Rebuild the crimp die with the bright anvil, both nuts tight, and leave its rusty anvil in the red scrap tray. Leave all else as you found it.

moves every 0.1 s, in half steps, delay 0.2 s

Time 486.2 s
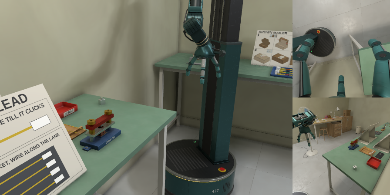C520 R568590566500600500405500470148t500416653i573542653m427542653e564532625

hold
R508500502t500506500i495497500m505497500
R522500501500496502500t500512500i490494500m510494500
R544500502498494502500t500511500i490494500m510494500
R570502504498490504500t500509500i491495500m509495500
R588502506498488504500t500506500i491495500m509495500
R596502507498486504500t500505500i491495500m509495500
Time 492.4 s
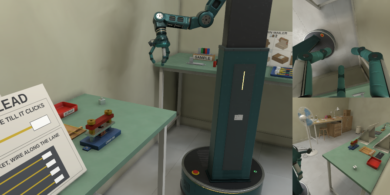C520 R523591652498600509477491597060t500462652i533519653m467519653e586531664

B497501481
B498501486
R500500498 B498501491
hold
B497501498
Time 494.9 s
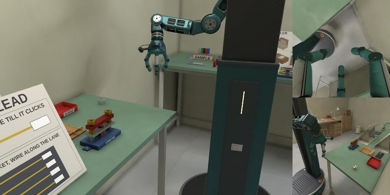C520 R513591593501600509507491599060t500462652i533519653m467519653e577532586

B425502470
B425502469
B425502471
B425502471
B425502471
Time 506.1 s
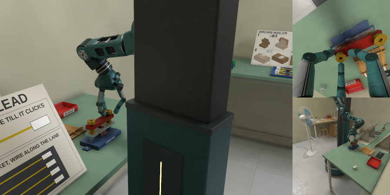C520 R464605497496600501401496513042t500471652i525514652m475515653e502524467

R500500500500612500500
R500498500500612500500
R502500500498612500500
R500500502500612502500
R500500502500612502500
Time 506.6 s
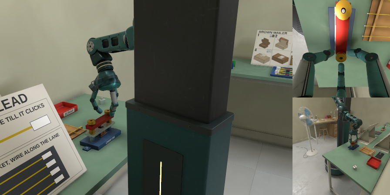C520 R464605497499600504461496592042t500471652i525514652m475515653e506524473

R502502500500612502500
R502502500500612502500
R500500500500612502500
R500500500500612500500
R502500500500612500500
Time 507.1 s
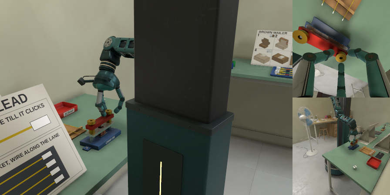C520 R464605498502600503561496579042t500471652i525514652m475515653e521535465

R500500498502612500500
R500500498502610500500
R500500500502608502500
R500500500502604502500
R500500500502576500500
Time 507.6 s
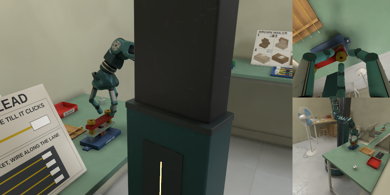C520 R464605497504600499599496489042t500471652i525514652m475515653e530542454

R498500500502534500500
hold
hold
hold
hold
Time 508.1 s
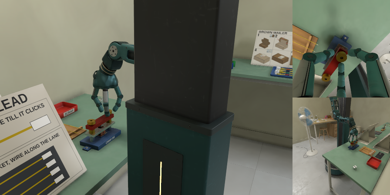C520 R464605498503600499590496456042t500471652i525514652m475515653e531542451

hold
R502502498
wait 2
Rm501499500
R502498502t500506500i496498501m506497500
R504500506498502500500t500512500i491495501m510494500
R504500504i490494500m507496500
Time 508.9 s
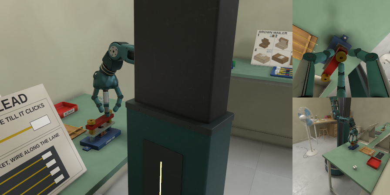C520 R464605497504600499590496456040t500472652i525514652m476514653e531543451

R502500502500498500500t500503499i495497498m506497498
R502500500500486500500t500505497i494496496m510494495
R502500500500468500500t500509495i491495494m514492492
R502500500500438500500t500510495
R502498502500410500500i493496496m511493494
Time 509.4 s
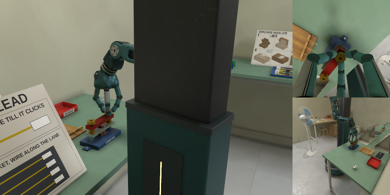C520 R465605498504600498594496466024t500478652i516509651m482510652e531542452

R502498500500394500500t500510495i493495496m512493494
R502498500498388500500
R502498500498386500500
R502498500498386500500
R504498500498388500500
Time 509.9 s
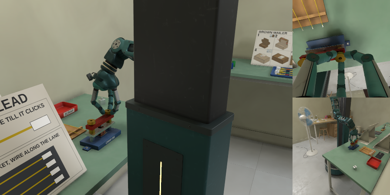C520 R465605498503600503583496556023t500478652i516509650m483510652e525538461

R504498500498388498500
R504498500500386498500
R506498500500386498500i493495497m510493495
R506496500500388498500i493494497m510493495
R506496500500388496500i493494496m510493495
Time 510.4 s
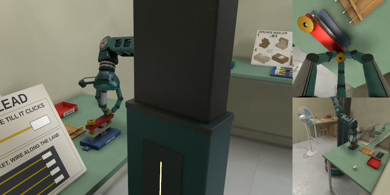C520 R464605498499600504492496600023t500478651i516509651m483510652e512528471

R506498502500388496500t500510496i492493496m510493495
R506498502500388498500i491493495m509493495
R506498502502388498500i491493495m509493495
R506498502502388498500i491492495m509493495
R506498502502388498500i491492495m510493495
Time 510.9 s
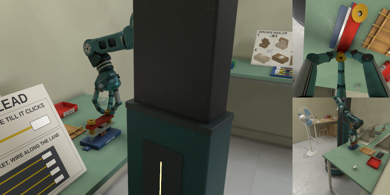C520 R464605498496600501410496543023t500479651i517510651m484509652e502522470

R506498502504388500500i491492495m510493494
R506498504504388500500i491492495m510493494
R506498504504388500500i491492495m510493494
R506498504502388500500i491492495m511493494
R506498504502388500500i492492495m511493494
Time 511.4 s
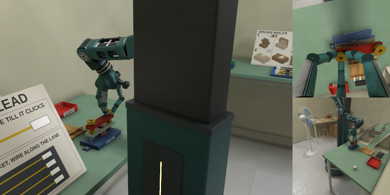C520 R464605497496600497417495445024t500480651i517510651m483510652e509531459

R504498506502388502500i492492495
R504498504502386502500i492492495
R504498504504386502500i492492496
R504498504502388502500i493492496
R504498504500392504500i493492496
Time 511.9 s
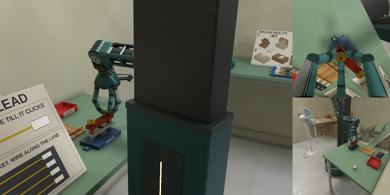C520 R465605497501600495506495400023t500479651i517510651m483510652e523540452

R502498504500396504500i493492496
R502498504502428504500i493492496
R500498504502468504500i494492496
Ri494493496
Ri494492496
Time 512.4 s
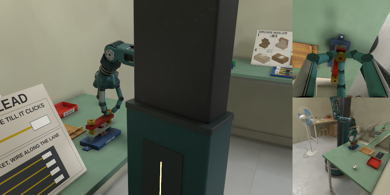C520 R465605497503600497571496430023t500479651i516509651m483510652e531543450

Ri494493497m510494495
R502496504t500504499i497497499m505497498
Rt500499500i501500500m499500500
R500496504500510500500t500499500
R500498504500526500500t500498500i502501500m499501500
R500498500500554500500t500498500i502501500m499500500
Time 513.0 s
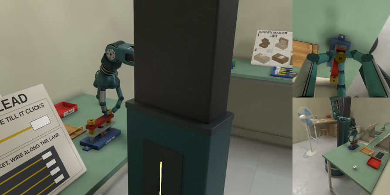C520 R465605498503600497570496429027t500477652i517510651m480511653e531543450

R500498500500584500500t500496500i504502500m498501499
R498500500500604500500t500494500i506503501m496503499
R498500500502610500500t500496500i506503501m495503499
R496500500502612500500m497502500
R498500500500612500500
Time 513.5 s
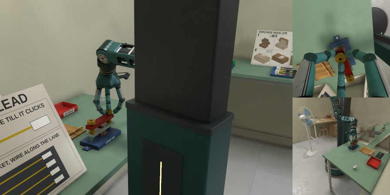C520 R465605498500600496501496400038t500471652i522513652m476514652e523540451

R500498500500612500500i502501500
R500498500500612498500
R500500500498612498500
R500500500498612500500
R500500500500612500500
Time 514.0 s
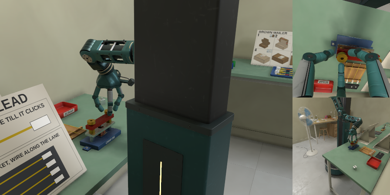C520 R465605498496600499414496449042t500471652i525515652m474515652e509531459

R500498500500612500500
R500498498498612500500
R500500500498612500500
R500500502498612500500
R500500502500612502500
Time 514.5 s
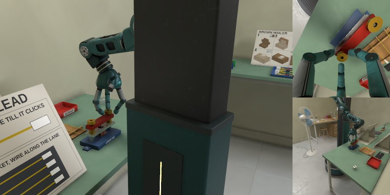C520 R465605498497600503413496549042t500471652i525515652m474515652e502522470

R500500500500612502500
R500500500498612502500
R500500500500612502500
R500500500500612500500
R500500500500612500500
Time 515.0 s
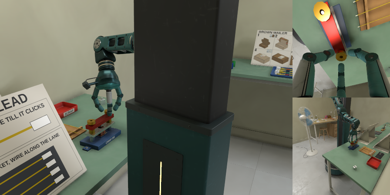C520 R465605498501600504499496600042t500471652i525515652m474515652e512528471

R500500500500612502500
R502502500500612502500
R502502500502612502500
R502500500502612500500
R502500500502612500500
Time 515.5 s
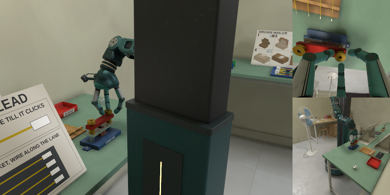C520 R465605498504600501586496551042t500471652i525515652m474515652e525538461

R500500500502608502500
R500500500502604502500
R498500500502584500500
R498500500502542500500
R498500500500512500500
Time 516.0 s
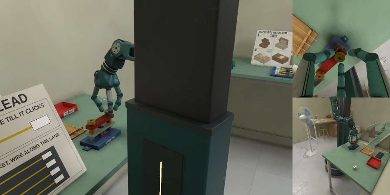C520 R465605498503600498592496460042t500471652i525515652m474515652e531542452

hold
hold
R502502498502498500500t500504500i496498500m504498500
R502504498t500509500i492495500m508495500
Rt500511500i490494500m510494500
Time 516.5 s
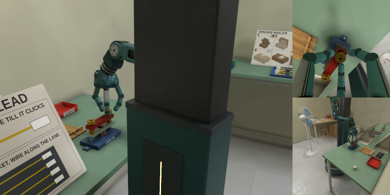C520 R465605498503600498589496455041t500472652i525514652m475515652e531543451

R502502500500496500500t500501500i498499499m503498499
R502500500500486500500t500503498i495497497m505497497
R502500500500468500500t500506496i493496495m509495494
R502500498500438500500i494496497m508496496
R502500498498410498500t500505498i497498499m506497498
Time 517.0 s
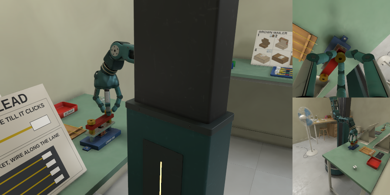C520 R465605498503600499594497467025t500478652i516509650m481511651e532543452

R502500498498394498500t500507497i496498498m506496497
R502500498498388500500t500508497i495497498m507495497
R504500498498386500500t500509497i493496497m509494496
R504498498498386500500t500509496i493495496
R506498498498386498500i493495496
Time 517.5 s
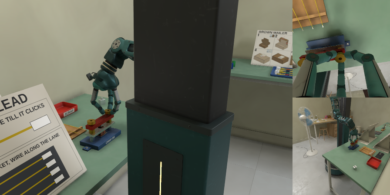C520 R465605498503600503582496557024t500478652i516509650m482510651e525538461

R506500498498388498500i493495496
R506500498498388498500
R508498500500388498500
R508498500500388496500i493494496m508494496
R508498500500388496500i492494496m508494496
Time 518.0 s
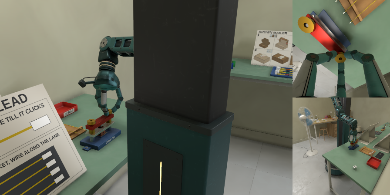C520 R464605498498600504492496600024t500478651i516509650m482510651e512528471

R508498502500386496500i492494496m508494496
R508498502502386496500t500508497i492494496m508494496
R508498504502388498500i492494496m508494496
R508498504502388498500i492493496m508494496
R508498504502388498500i492493496m508494496
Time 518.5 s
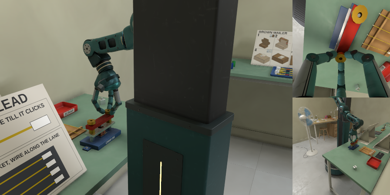C520 R464605497495600501410495543024t500479651i516509650m482510651e502522470

R506500506504388498500i492493495m508494495
R506500506504388498500i492493495m509494495
R504498506504388500500i492493495m509494495
R504498506504386500500i492493495
R502498506504386500500i492493495m509494495
